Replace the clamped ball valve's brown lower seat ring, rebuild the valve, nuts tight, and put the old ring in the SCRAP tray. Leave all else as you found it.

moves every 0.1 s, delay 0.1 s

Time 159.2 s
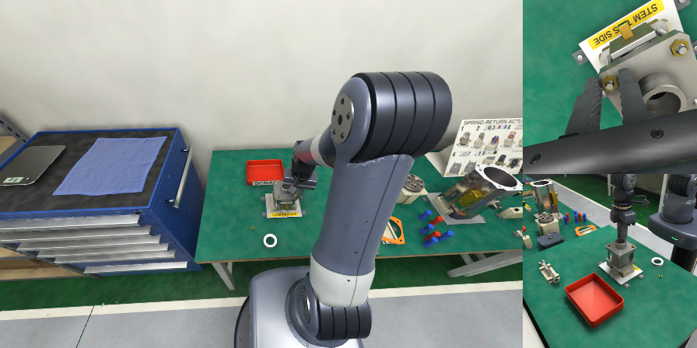C550 R534657354500600500401500516020e538532299 E497550

R500500499500546500500
R500500499500555500500
R501499499500555500500
R501499500500555501500
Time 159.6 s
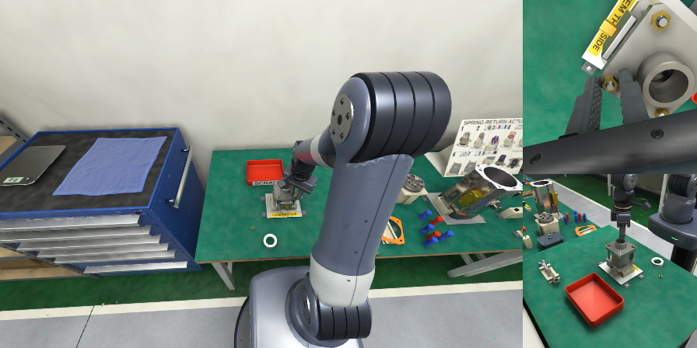C550 R534657354500600500424500565020e537532299 E497550

R500500500500556501500
R500500500500556500500
R500500499500555500500
R501499499500555500500
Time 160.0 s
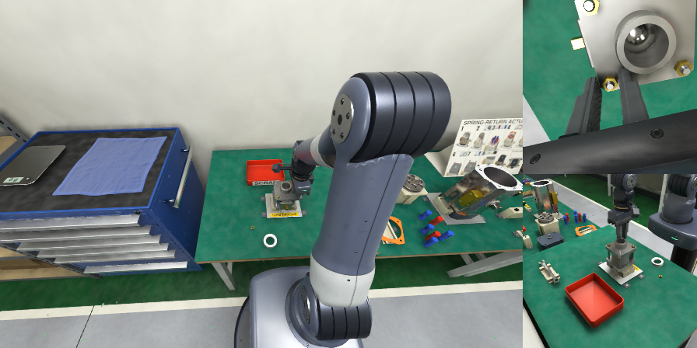C550 R534657354500600500498500600020e537532299 E497550

R501499499500555501500
R500500500500555501500
R500500500500555500500
R500500500500555500500
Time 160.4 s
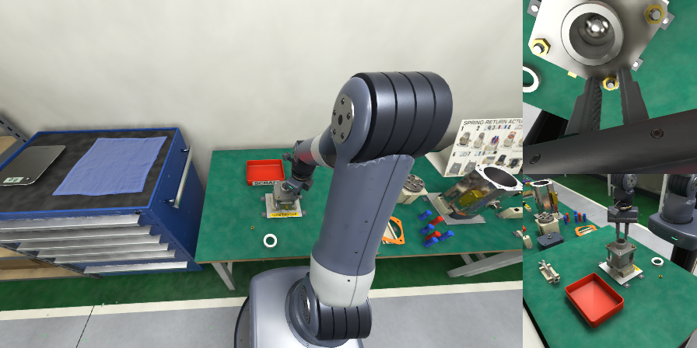C550 R534657354499600500572500569020e538532299 E497550

R501499499500555500500
R501499499500556501500
R500500500500555501500
R500500499500555500500
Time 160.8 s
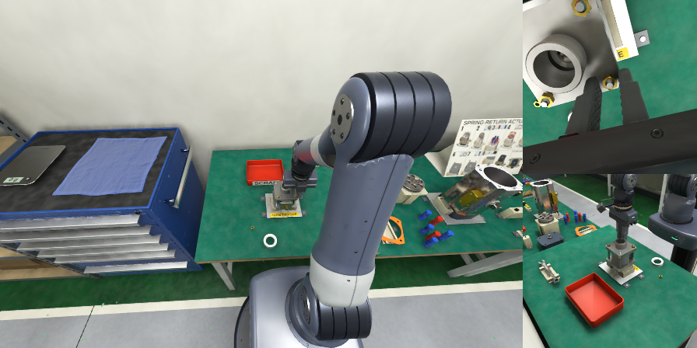C550 R534657354500600500600500493020e538532299 E497550

R500500499500556500500
R501499499500555500500
R501500500500555501500
R500500500500555501500
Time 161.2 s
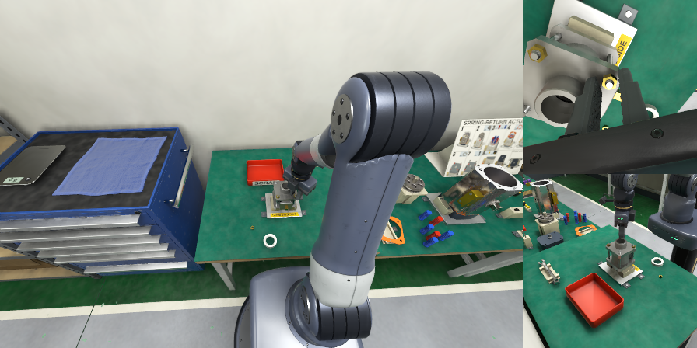C550 R534657354500600500562500421020e537532299 E497550

R500500499500556500500
R501499499500556500500
R501499500500554500500
R500500500500548500500
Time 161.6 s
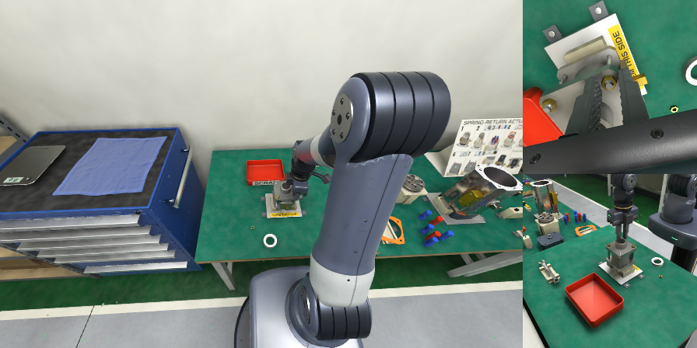C550 R534657354500600500482500402020e538532299 E497550

R500500500500540500500
R500499499500523500500
hold
hold
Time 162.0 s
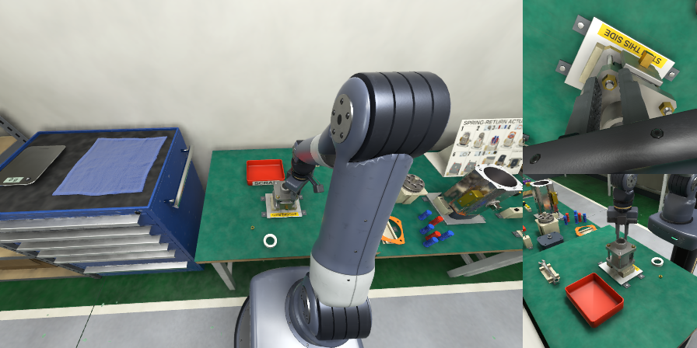C550 R534657354500600500432500426020e537532299 E497550

R501500500501500500489
hold
hold
hold
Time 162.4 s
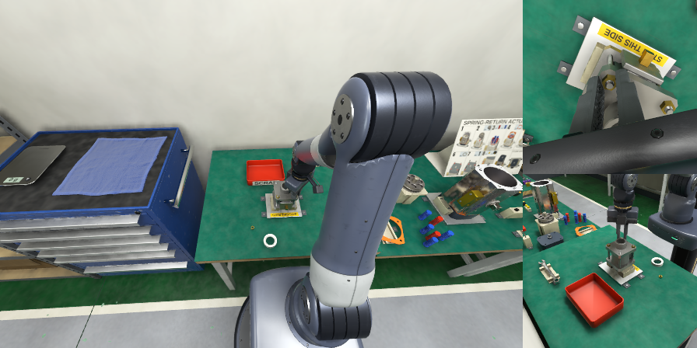C550 R534657354500600500431500427013e537532299 E497550

R500500499500496500500
R500500499500476500500
R500500499500456500500
R500500499500447500500
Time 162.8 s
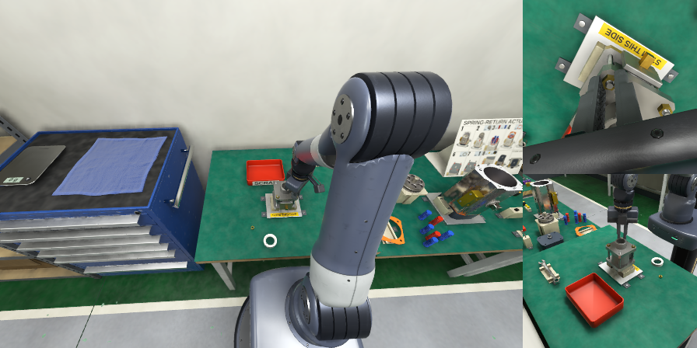C550 R534657354500600500443500418012e537532299 E497550

R500500499500445500500
R500500499500444499500
R500500499500444499500
R500500499499445500500
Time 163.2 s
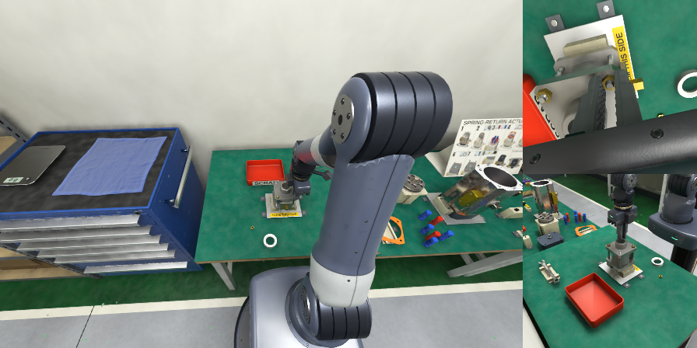C550 R534657354500600501521501402012e537532299 E497550

R500500499499445500500
R500500499500445500500
R500500499500445500500
R500500499500444499500
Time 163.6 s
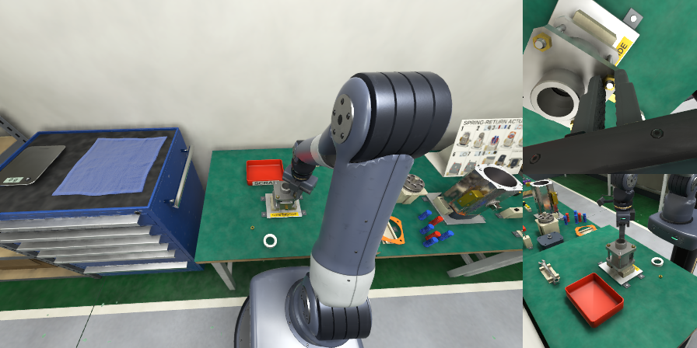C550 R534657354500600500586500449012e537532299 E497550

R500500499500444499500
R500500499500445500500
R500500499500444500500
R500500499500444500500
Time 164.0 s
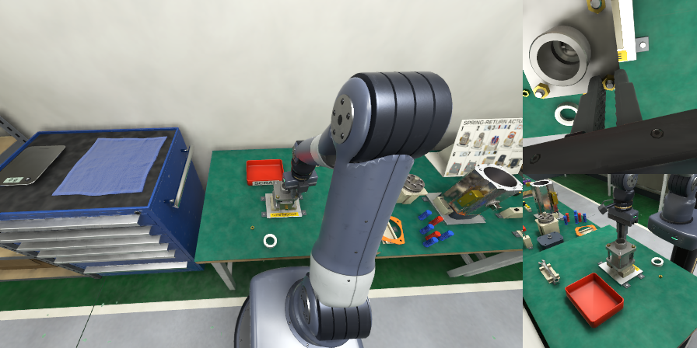C550 R534657354500600500595500530012e537532299 E497550

R500500499500444500500
R500500499500445499500
R500500499500445499500
R500500499500445500500
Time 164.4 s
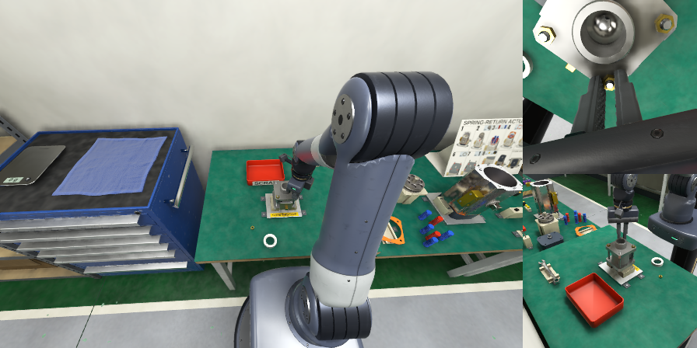C550 R534657354500600500541500591012e537532299 E497550

R500500499500444500500
R500500499500444500500
R500500499500444499500
R500500499500445499500
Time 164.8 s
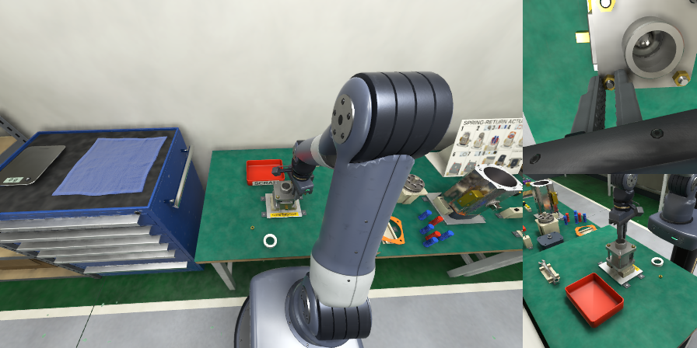C550 R534657354499600500460499592012e538532299 E497550

R500500499500446500500
R500500499500452500500
R500499499500460500510
R500500499500476500507
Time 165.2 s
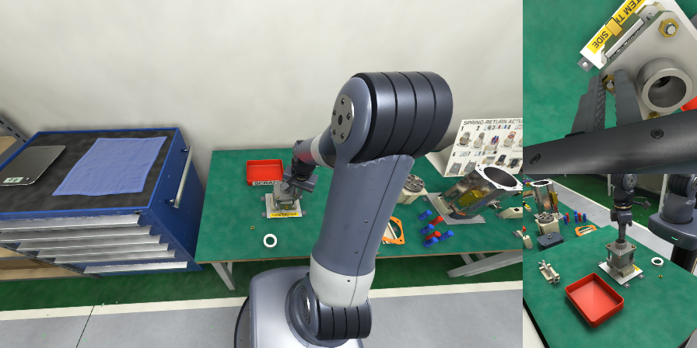C550 R534656354500600500407500537012e537532299 E497550

hold
hold
hold
hold
R501499500500523500500
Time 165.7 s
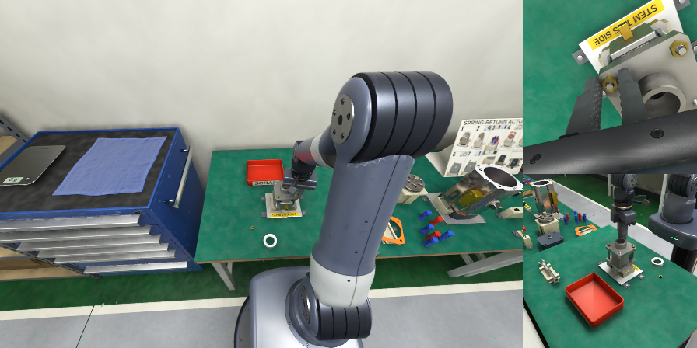C550 R534657354500600500401499516019e537532299 E497550

R501499500500546500500
R500499500500555500500
R500500499500555500500
R500500499500556501500
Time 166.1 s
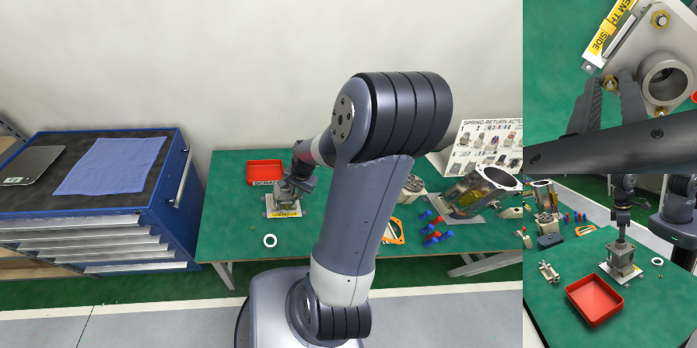C550 R534656354500600500424500565019e537532299 E497550

R500500499500555501500
R501499500500556500500
R501499500500556500500
R500500499500555501500
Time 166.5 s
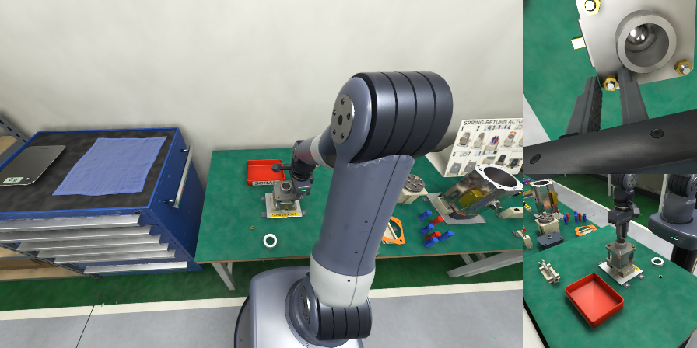C550 R534656354500600500498500600019e537532299 E497550

R500500499500555501500
R501500500500556500500
R501500500500556500500
R500500499500556501500
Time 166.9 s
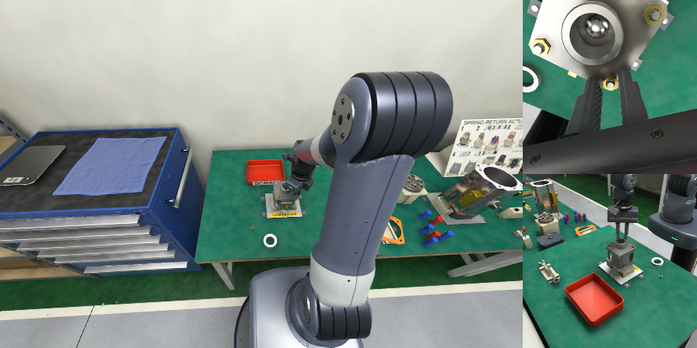C550 R534656354500600500572500569019e537532299 E497550

R500499499500556501500
R500499500500555500500
R501499500500555500500
R501500499500555501500
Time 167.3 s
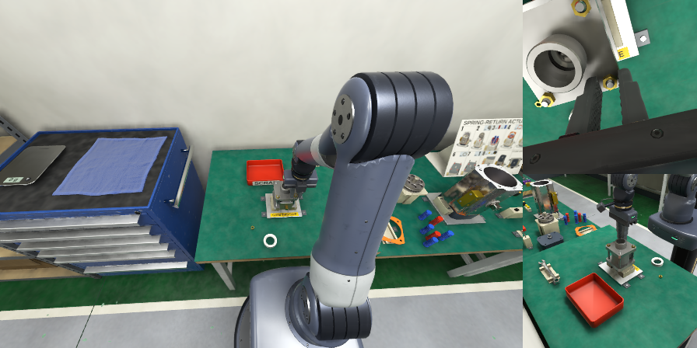C550 R534656354500600500600500492019e537532299 E497550

R500500499500556501500
R500500499500555500500
R500500500500555500500
R501499500500556500500
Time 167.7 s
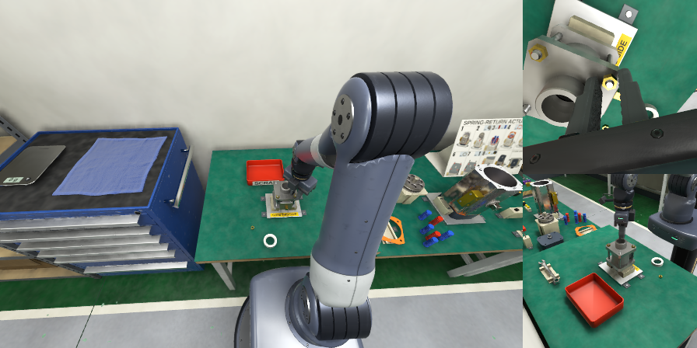C550 R534656354500600500562500421019e537532299 E497550

R501499500500556501500
R500500499500556501500
R500500499500555500500
R500500499500549500500
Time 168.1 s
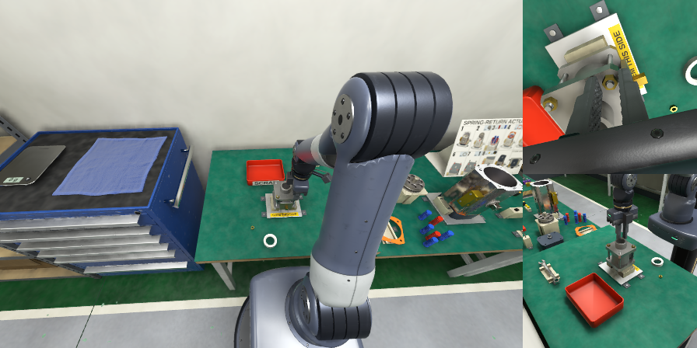C550 R534656354499600500483500401019e538532299 E497550

R501499500500539500500
R501499500500523500500
hold
R500500499
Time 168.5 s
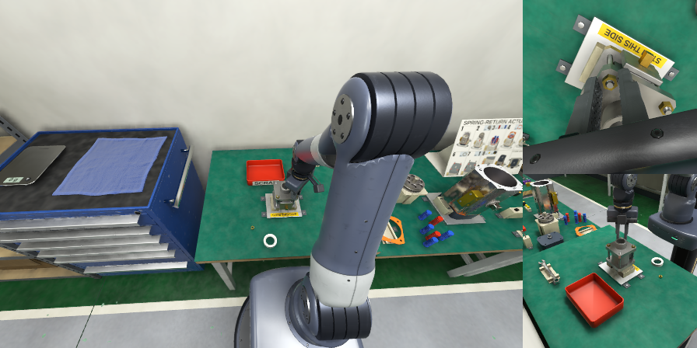C550 R534656354500600500432500426019e538532299 E497550

R500500499500500500490
hold
hold
hold
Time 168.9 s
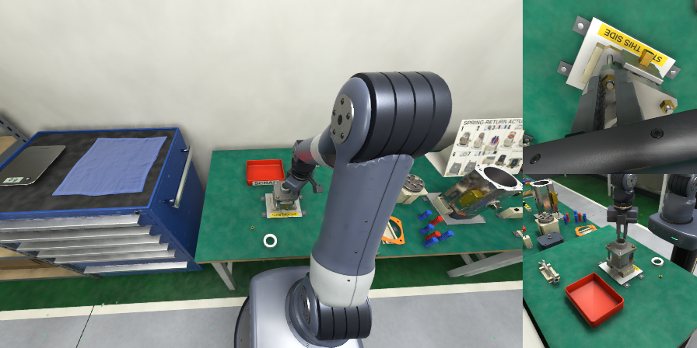C550 R534656354500600500431500427013e537532299 E497550

R500500499500496500500
R500500499500477500497
R500499499500456500497
R500499499500446500497
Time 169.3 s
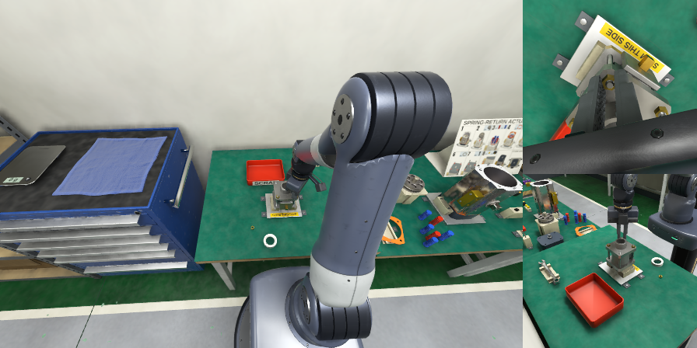C550 R534656354500600500450500413013e537532299 E497550

R500499499500444500506
R500499499500445500500
R500500499500445500500
R500500499500444500500
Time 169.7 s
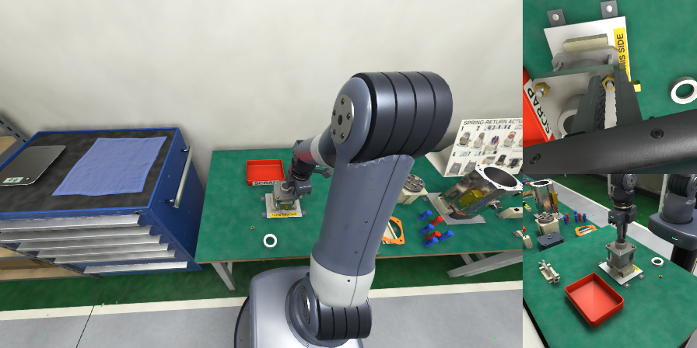C550 R534656354500600500531500405012e537532299 E497550

R500500499500445500500
R500500499500444500500
R500499499500444499500
R500499499500445499500
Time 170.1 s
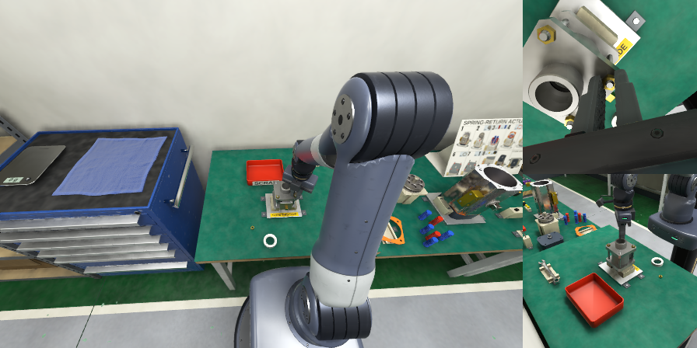C550 R534656354500600500591500459012e537532299 E497550

R500499499500445500500
R500499499500445500500
R500499499500445500500
R500499499500445500500
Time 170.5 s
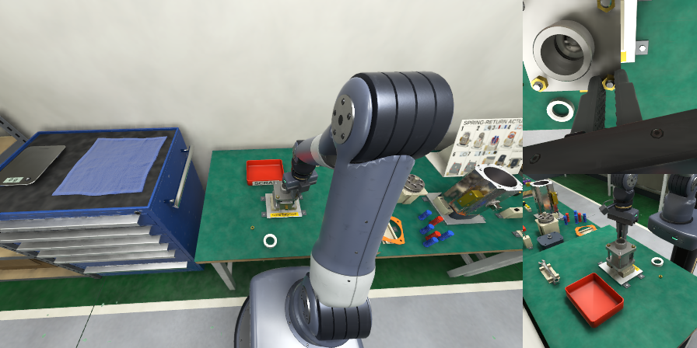C550 R534656354500600500592500540012e537532299 E497550

R500499499500444499500
R500500499500444499500
R500500499500444500500
R500500499500445500500
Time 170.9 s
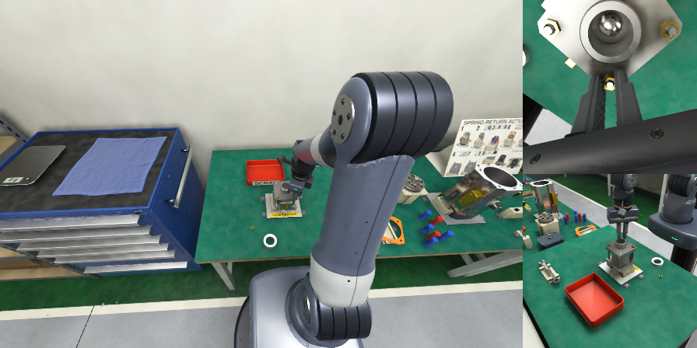C550 R534656354500600500531500595012e537532299 E497550

R500500499500445500500
R500500499500444500500
R500500499500445499500
R500500499500445499500
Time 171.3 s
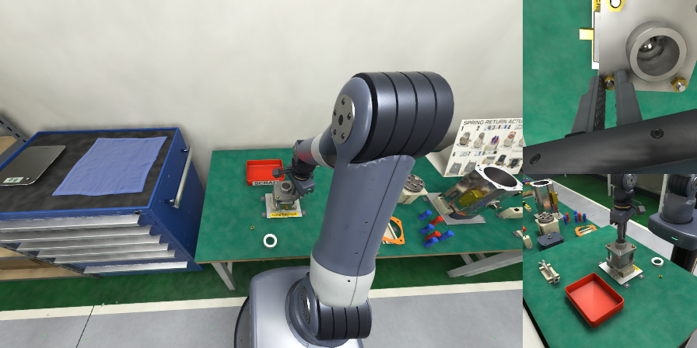C550 R534656354499600500451499587012e538532299 E497550

R500499499500446500500
R500499499500451500500
R500499499500460500510
R500500499500477500507
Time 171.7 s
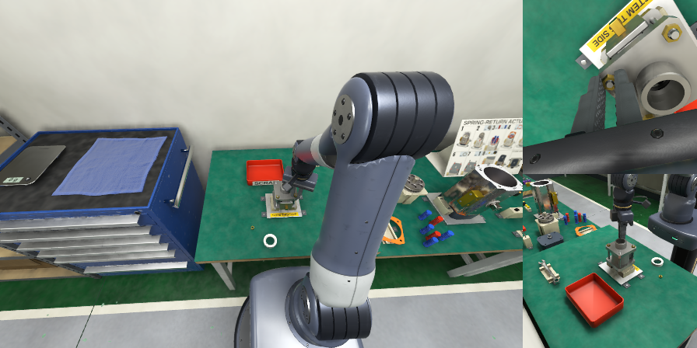C550 R534656354500600500404500530013e537532299 E497550

hold
hold
hold
hold
R501499500500523500500
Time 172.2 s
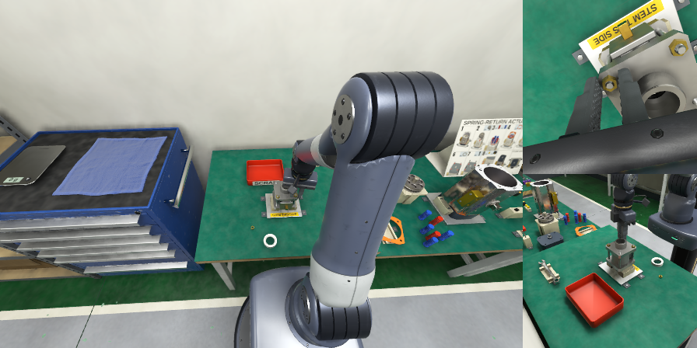C550 R534656354500600500401500517019e538532299 E497550

R501499500500546500500
R500499499500555500500
R500500499500555501500
R500500499500555501500
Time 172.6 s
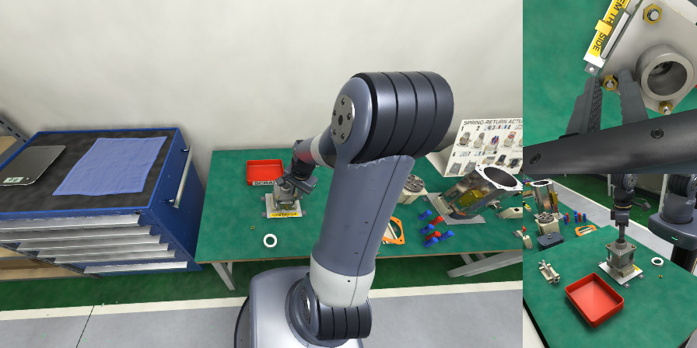C550 R534656354500600500432500573019e537532299 E497550

R501500500500555500500
R500499500500555500500
R500499500500555501500
R500500499500556501500
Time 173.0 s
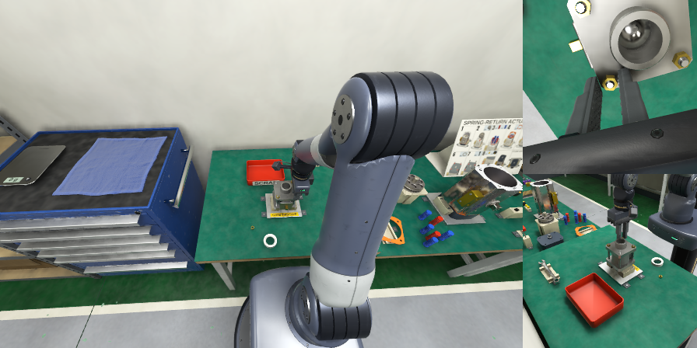C550 R534656354500600500508500600019e537532299 E497550

R501500499500555500500
R501500499500555500500
R500499500500556500500
R500499500500556501500
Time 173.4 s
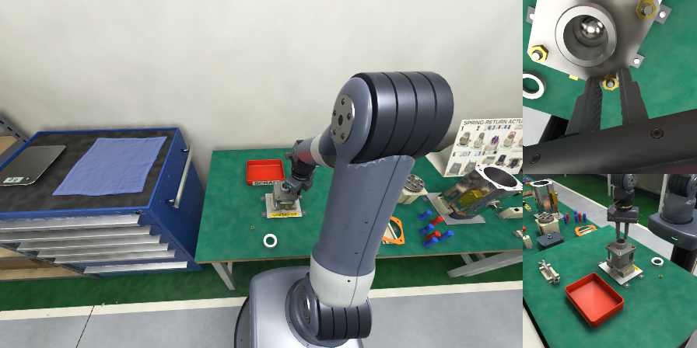C550 R534656354500600500579500561019e537532299 E497550

R500500500500555501500
R501500499500556501500
R501500499500555500500
R501499499500555500500
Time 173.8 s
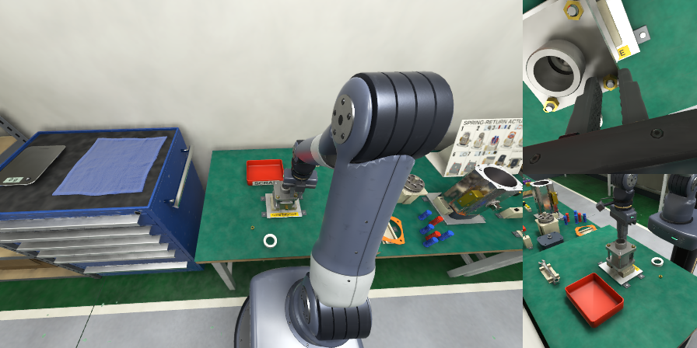C550 R534656354500600500598500482019e538532299 E497550

R500499500500555500500
R500500500500555501500
R500500499500555501500
R501500499500556500500
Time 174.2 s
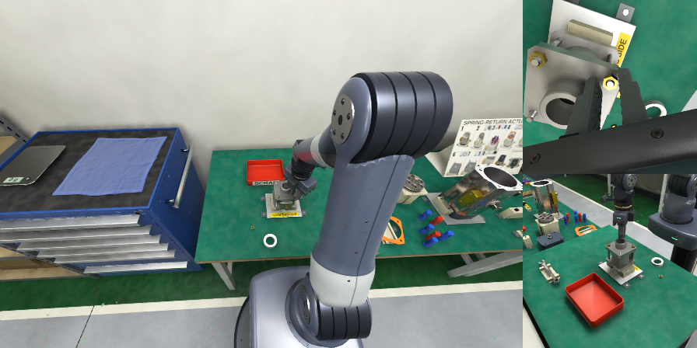C550 R534656354500600500553500415019e537532299 E497550

R501500500500555500500
R500500500500556500500
R500499499500555500500
R500499499501549500500
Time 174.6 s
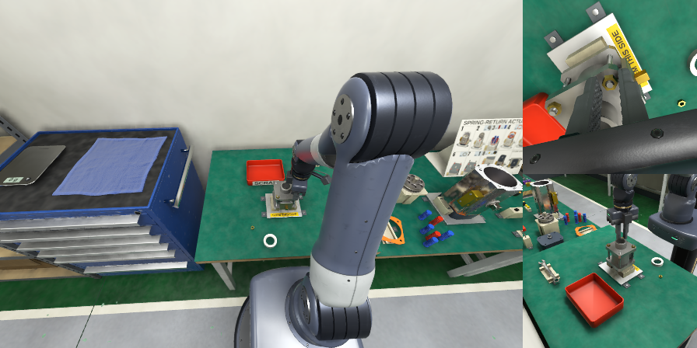C550 R534656354500600500473500404019e537532299 E497550

R501500500501539500500
R501500500500523500500
hold
R500499499
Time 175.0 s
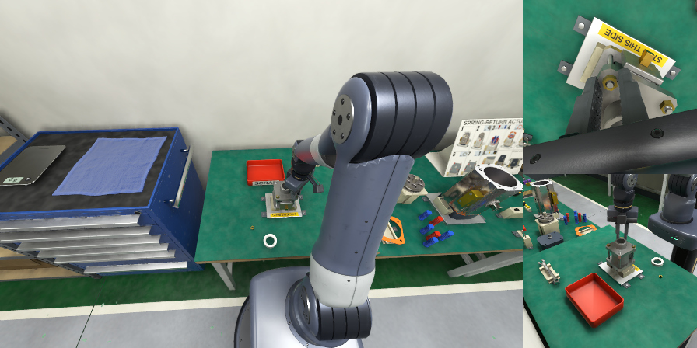C550 R534656354500600500432500427019e537532299 E497550

R500499499500500500490
hold
hold
hold
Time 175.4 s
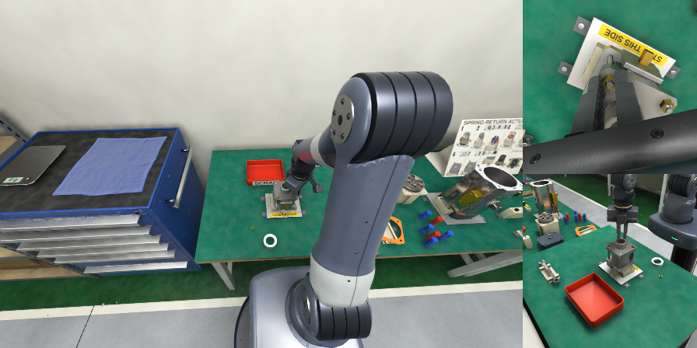C550 R534656354500600500431500427013e537532299 E497550

R500500499500496501500
R500500499500476500497
R500500499500456500497
R500500499500447500497
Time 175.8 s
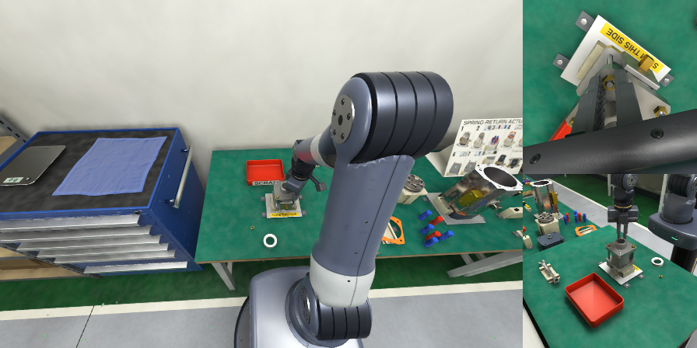C550 R534656354500600500451500413013e537532299 E497550

R500500499500445500506
R500500499500444500500
R500500499500445500500
R500500499500444500500
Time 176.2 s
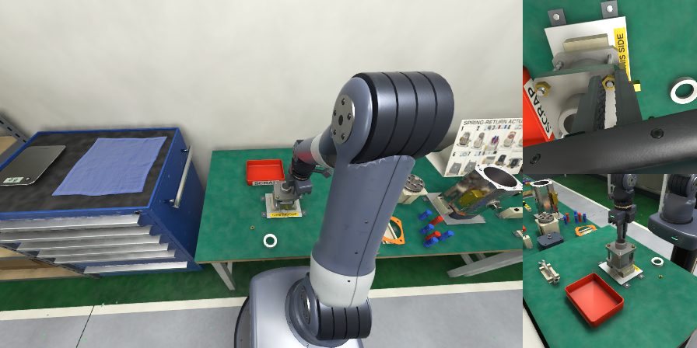C550 R534656354500600500531500405012e537532299 E497550

R500500499500444500500
R500500499500445499500
R500500499500445499500
R500500499500445500500
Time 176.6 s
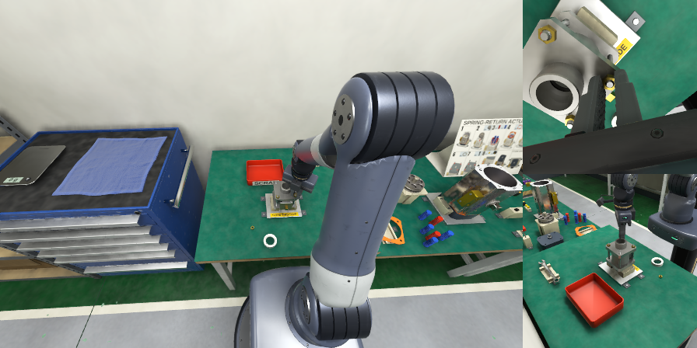C550 R534656354500600501591500459012e537532299 E497550

R500500499499445500500
R500500499500444500500
R500500499500444500500
R500500499500444499500
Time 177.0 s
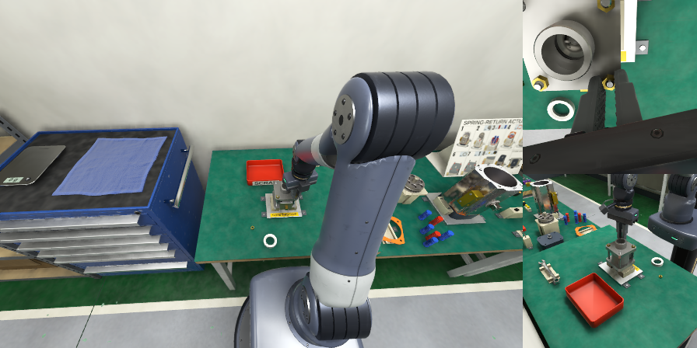C550 R534656354499600500592500540012e537532299 E497550

R500500499500445499500
R500500499500445500500
R500500499500444500500
R500500499500445500500
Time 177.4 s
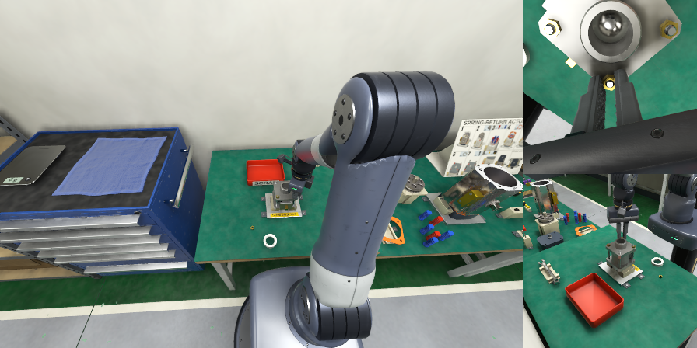C550 R534656354500600500532500595012e537532299 E497550

R500500499500444500500
R500500499500444499500
R500500499500445499500
R500500499500445500500
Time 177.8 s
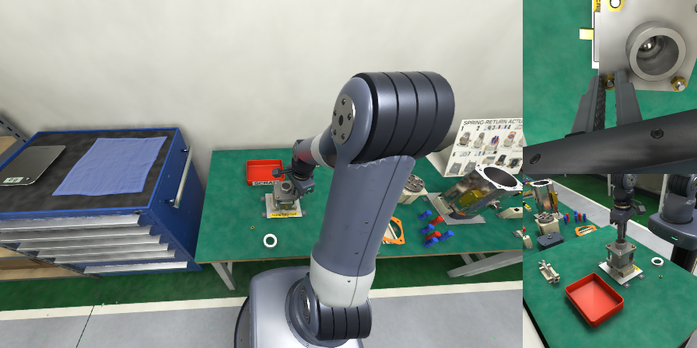C550 R534656354500600500451500587012e537532299 E497550

R500500499500445500500
R500500499500451500500
R500500499500460500510
R500500499500477500507
